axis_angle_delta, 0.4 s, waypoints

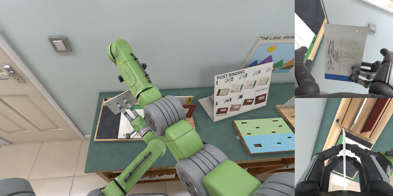R 626 48 241, 12 -19 -98, -90 -43 -3, 0, tips 18 -6 145, 18 8 147, -18 7 146, -18 -7 146. L 542 92 170, 83 56 -5, -12 26 96, 126, tips 18 93 133, 18 -93 134, -18 -92 134, -18 92 135. Base. Camera 110 -1 796, 63 -2 -78, -2 -100 0

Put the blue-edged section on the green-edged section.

right position: -1.8 0.6 0.6; rotation: -0.44 -0.08 0.90 7.9; thumb: 0.0 3.0 -2.1; index: 0.0 -4.5 -3.6; middle: 0.0 -4.3 -3.3; ring: 0.0 4.3 -3.4
left position: 0.0 0.0 0.4; rotation: 0.73 -0.61 -0.30 3.3; index: 0.0 0.0 0.0; middle: 0.0 -0.1 -0.1; ring: 0.0 0.1 -0.1
base: 0.1 0.0 0.0
